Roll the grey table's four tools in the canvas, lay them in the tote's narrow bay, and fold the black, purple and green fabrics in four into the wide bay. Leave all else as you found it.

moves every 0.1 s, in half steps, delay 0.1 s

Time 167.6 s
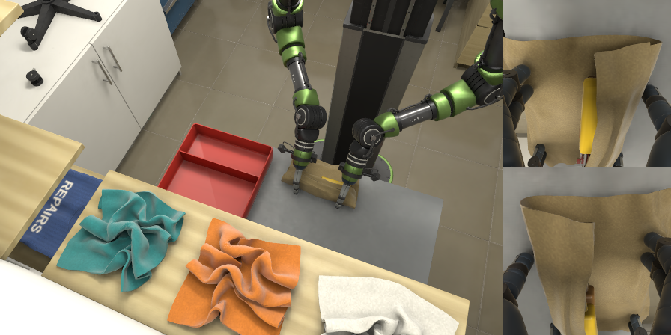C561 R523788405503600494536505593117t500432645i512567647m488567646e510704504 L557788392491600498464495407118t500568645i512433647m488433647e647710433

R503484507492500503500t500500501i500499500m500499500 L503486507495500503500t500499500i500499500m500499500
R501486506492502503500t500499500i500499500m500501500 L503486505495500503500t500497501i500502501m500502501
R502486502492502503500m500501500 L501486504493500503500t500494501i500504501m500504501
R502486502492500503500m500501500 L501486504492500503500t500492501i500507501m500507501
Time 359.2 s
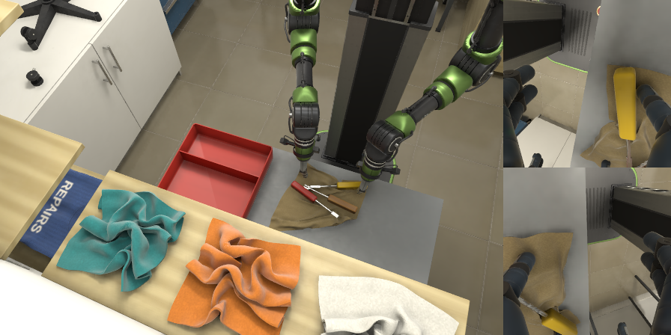C561 R530783420520594527528468591117t500433646i512567647m488567647e525710506 L574783403503594534473533410104t500561646i512440647m488440647e644711452

L498466498t500489500i500511500m500512500
Rt500501500 L497462493t500489500i500511500m500512500
Rt500500499 L495464491500502500500t500489500i500511500m500512500
L494466485498502502500t500489500i500512500m500512500
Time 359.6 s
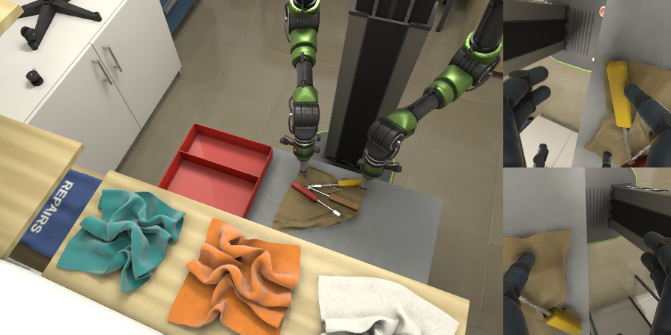C561 R530783420520594527528468591117t500433646i512567647m488567647e525710506 L573778402503594535473534410077t500548646i512453647m488454647e644711452

L493472479495502503500t500488500i500512500m500512500
L492476473493504503500t500488500i500512500m500512500
Rt500500501 L490482470492504503500t500488500i500512500m500512500
L491484468492504503500t500488500i500512500m500512500
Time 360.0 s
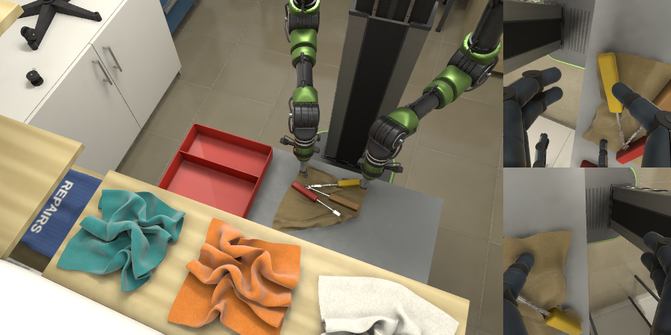C561 R530784420520594527528468591117t500432645i512567647m488567647e525710506 L572773398502595532471531410050t500534646i512466647m488468647e642712452

L491488466489504504500t500495500i500504500m500503500
L489488466489506504500t500492498i500506499m500506499
Rt500499500 L489488466489506504500t500496500i500504500m500503500
L489488466492504503500t500493498i500506499m500505499
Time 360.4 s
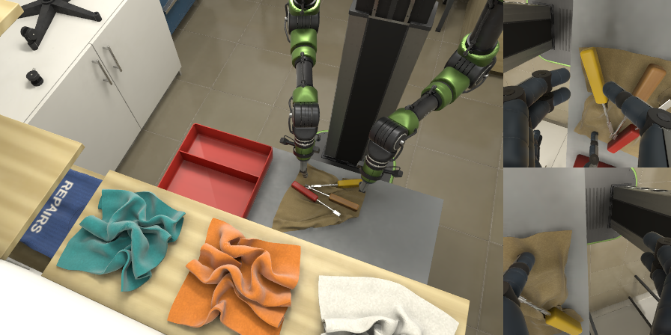C561 R530783420520594527528468591117t500433646i512567647m488567647e525710506 L570771392501596526467525409032t500524645i512474647m488476646e640712451

L491490466492504503500t500485495i500512497m500512497
L489492466492504503500t500497499i500502499m500502499
L487494466491504505500t500493498i500507498m500506498
L485496465491506505500t500508503i500496502m500495502
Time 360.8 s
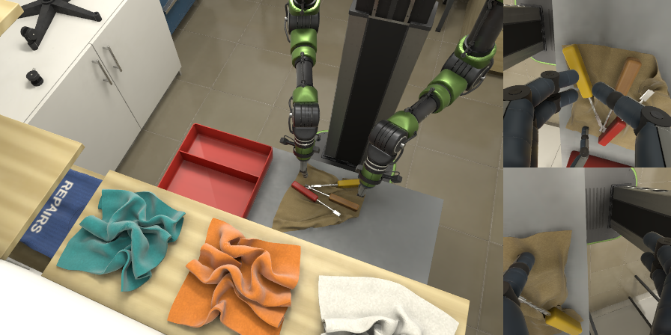C561 R530783420520594527528468591117t500432646i512567647m488567647e525710506 L568769386499598521464520409015t500515643i512482645m488483645e638713449

Rt500499499 L485498467492506503500m500496502
L483498467492506503500
L482500469492504503500
Rt500499500 L482502469492504503500
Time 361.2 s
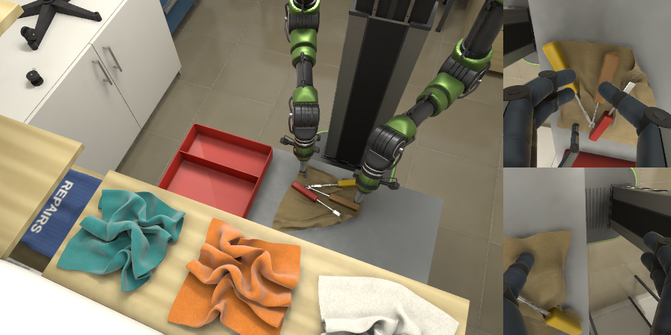C561 R530784420520594527528468591117t500432645i512567647m488567647e525710506 L565769380498599517461514409025t500521645i512480647m488479647e635713447

L482504469492506501500
L480502469492506501500
Rt500498500 L480502469492506503500
L480502469492506503500
